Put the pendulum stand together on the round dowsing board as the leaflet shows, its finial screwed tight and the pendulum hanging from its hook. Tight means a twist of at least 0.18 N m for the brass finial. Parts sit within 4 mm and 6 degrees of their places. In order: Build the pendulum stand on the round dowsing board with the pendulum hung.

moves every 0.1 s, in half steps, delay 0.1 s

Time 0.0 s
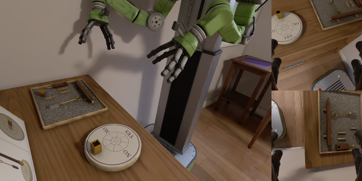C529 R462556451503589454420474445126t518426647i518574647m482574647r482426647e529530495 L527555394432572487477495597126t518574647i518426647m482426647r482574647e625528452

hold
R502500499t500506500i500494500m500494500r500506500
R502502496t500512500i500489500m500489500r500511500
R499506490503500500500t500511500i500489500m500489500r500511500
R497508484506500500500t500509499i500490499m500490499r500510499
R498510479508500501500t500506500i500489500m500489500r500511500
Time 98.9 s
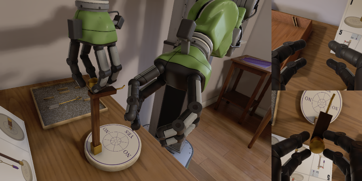C529 R480546337500600500593500464021t518481646i518519646m482519646r482481647e499492412 L508543299451554431418500558036t518526646i518474647m482474647r482526647e581530404

R501498504500390500500
R501498504500390500500
R501498504500390500500
R500498503500390500500
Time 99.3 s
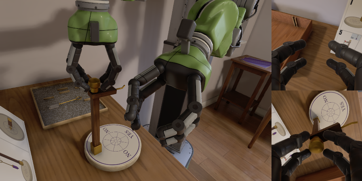C529 R480546338500600500590500544021t518481646i518519646m482519646r482481647e499495412 L508543299451554431418500558036t518526646i518474647m482474647r482526647e581530404

R500498503500392500500
R501498504500390500500
R501498504500390500500
R501496504498394501500t500502500i500497500m500498500r500503500
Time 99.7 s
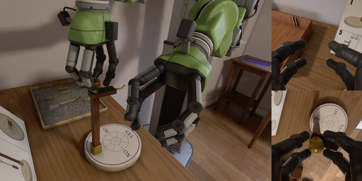C529 R480546338500600500531500595021t518481646i518519646m482519646r482481647e499496412 L508543299451554431418500558036t518526646i518474647m482474647r482526647e581530404

R501498504498412501500t500504500i500495500m500496500r500505500
R501500504500436500500r500505500
R500498503500464500500t500504501i500495500m500496501r500505500
R498496504500484500500t500504501i500495500m500496501r500505500
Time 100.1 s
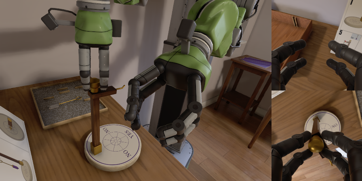C529 R481546337499600500474500597013t518485646i518514647m482515646r482486647e499497412 L508543300451554431418500558036t518526646i518474647m482474647r482526647e581530404

Rt500504500i500495500m500496500r500505500
Rt500506500i500495500m500494500r500506500
Rt500506500i500495500m500494500r500506500
R501500504499504498500t500506500i500498500m500495500
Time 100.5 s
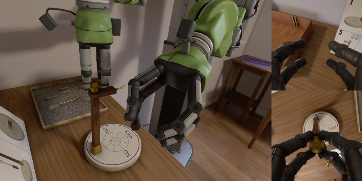C529 R480546338499600500470500595003t518491647i518509647m482510647r482491647e499497412 L508543299451554431418500558036t518526646i518474647m482474647r482526647e581530404

R501500504499522498500t500502499i500498499m500498499r500503499
R501498504500548500500t500512494i500483492m500483492r500518491
R500498503500576500500t500522488i500469482m500469482r500531481
R500498503500598500500t500528482i500462473m500461472r500538472
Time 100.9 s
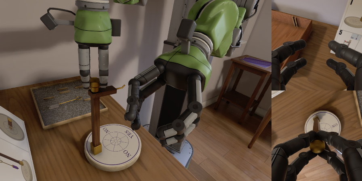C529 R480546338500600500494500600000t518495646i518506646m482507646r482496646e499496412 L508543300451554431418500558036t518526646i518474647m482474647r482526647e581530404

R501498504500608500500t500526483m500463473
R501498504500610500500i500464474m500463474r500536473
R501496504500610500500
R501496504500610500500
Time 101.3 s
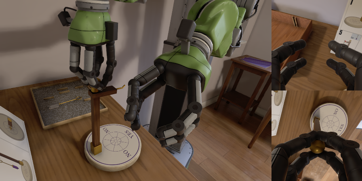C529 R480546338500600500566500575000t519496646i518505646m482506646r482497646e499494412 L508543299451554431418500558036t518526646i518474647m482474647r482526647e581530404

R501498504500610500500
R500498503500610500500
R500496503500610500500
R501496504500610500500
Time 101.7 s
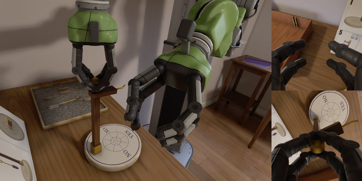C529 R480546337500600500600500503000t519496646i518505646m482506646r482497646e499491412 L508543299451554431418500558036t518526646i518474647m482474647r482526647e581530404

R501498504500610500500
R501498504500610500500
R501498504500610500500
R501498504500610500500
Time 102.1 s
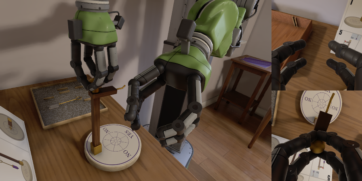C529 R480546338500600501571500430000t519496646i518505646m482506646r482497646e499487413 L508543299451554431418500558036t518526646i518474647m482474647r482526647e581530404

R500498503500610500500
R500498503500610500500
R501498504500610500500
R500498506500610500500
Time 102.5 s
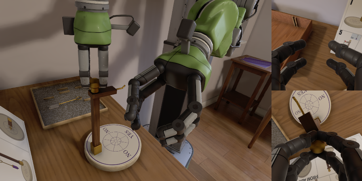C529 R480546337500600501498501400000t519496646i518505646m482506646r482497646e499481413 L508543299451554431418500558036t518526646i518474647m482474647r482526647e581530404

R501498504500610500500
R501498504498610501500
R501498504498610501500
R501498504500610500500
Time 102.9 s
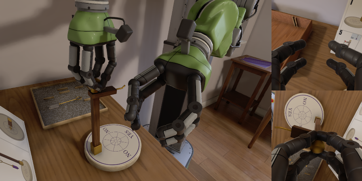C529 R480546337500600500427500432000t519496646i518505646m482506646r482497646e499477413 L508543299451554431418500558036t518526646i518474647m482474647r482526647e581530404

R498498504500610500500
R498498504500610500500
R501498504498612501500
R501498504498606501500
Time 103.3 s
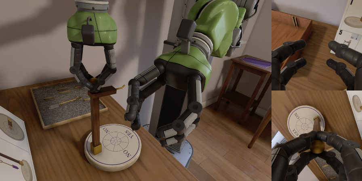C529 R480546337500600500400500507000t519496646i518505646m482506646r482497646e499477413 L508543299451554431418500558036t518526646i518474647m482474647r482526647e581530404

R501498504500588500500
R501498504500566500500i500464475m500464475r500535474
R501498504500536500500t499516490i500474484m500474483r500525483
R501498504500516500500t500499497i500495495m500495495r500504495
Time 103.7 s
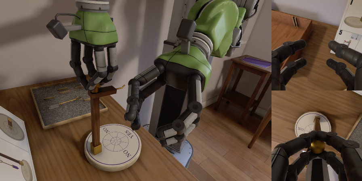C529 R480546337500600500420500561000t519496646i518505646m482506646r482496646e499477413 L508543299451554431418500558036t518526646i518474647m482474647r482526647e581530404

Rt500487500i500511500m500510500r500487500
Rt500487501i500514501m500512501r500486501
Ri500515503m500511502r500486502
Rm500507501
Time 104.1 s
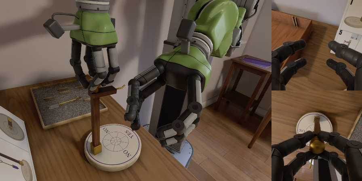C529 R480546337500600500423500563015t519484646i518515645m482515646r482486646e499477413 L508543299451554431418500558036t518526646i518474647m482474647r482526647e581530404

Ri500502501m500503501r500497501
Rm500501500
R500498503500496500500r500501500
R500498503500478500500e497524500 Le497498497
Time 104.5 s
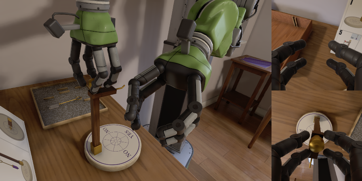C529 R480546338500600500422500563022t519481646i518519647m482519647r482481647e499477413 L508543299451554431418500558036t518526646i518474647m482474647r482526647e581530404

R500498503499454498500e497542500 Le497496497
R500500506499424498500
R501496504500402500500
R501498504500392500500
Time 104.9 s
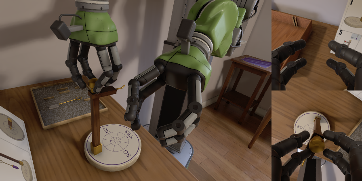C529 R480546338500600500403500526021t519481646i518519647m482519646r482481647e499484413 L508543299451554431418500558036t518526646i518474647m482474647r482526647e581529404

R500498503500390500500
R500500503500390500500
R500498503500390500500
R501498504499390498500
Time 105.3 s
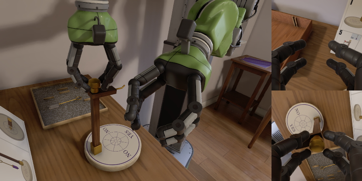C529 R480546337500600500415500448021t519481646i518519647m482519646r482481647e499487413 L508543299451554431418500558036t518526646i518474647m482474647r482526647e581529404

R501498504499390498500
R500498503500392500500
R500498503500390500500
R500498503500390500500
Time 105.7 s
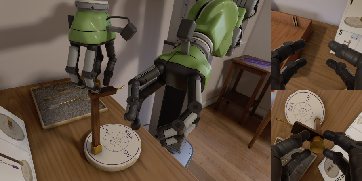C529 R480546337500600500479501402021t519481646i518519647m482519646r482481647e499489412 L508543300451554431418500558036t518526646i518474647m482474647r482526647e581529404

R500498506500390500500
R501498504500390500500
R501500504500390500500
R500498503500390500500
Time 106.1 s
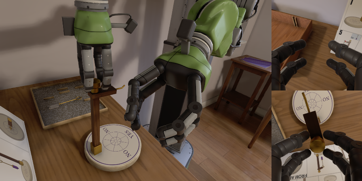C529 R480546337500600501557500418021t519481646i518519647m482519646r482481647e499492412 L508543299451554431418500558036t518526646i518474647m482474647r482526647e581529404

R500498503500392500500
R500498503500390500500
R501498504500390500500
R501498504500390500500
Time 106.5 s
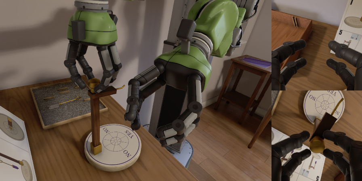C529 R480546337500600501599500484021t519481646i518519647m482519646r482481647e499494412 L508543299451554431418500558036t518526646i518474647m482474647r482526647e581529404

R501498504500392500500
R501498504499390498500
R500498503500390500500
R500498503500390500500
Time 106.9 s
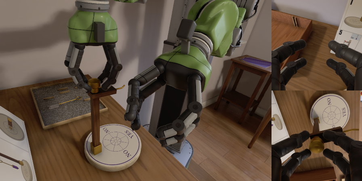C529 R480546337500600500580500560021t519481646i518519647m482519646r482481647e499496412 L508543299451554431418500558036t518526646i518474647m482474647r482526647e581529404

R500498503500390500500
R501500504500390500500
R501498504499394498500t500502500i500496500m500498500r500503500
R501496504499412498500t500505500i500494500m500495500r500505500
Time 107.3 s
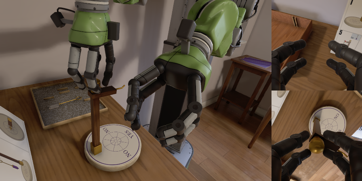C529 R480546337500600500512500599021t519481646i518519647m482519646r482481647e499497411 L508543299451554431418500558036t518526646i518474647m482474647r482526647e581529404

R498498504498436501500i500494500r500505500
R500498503498464501500t500505500i500494500m500495500r500505500
R501498504500484500500t500505500i500494500m500495500r500505500
Rt500505500i500494500m500495500r500505500
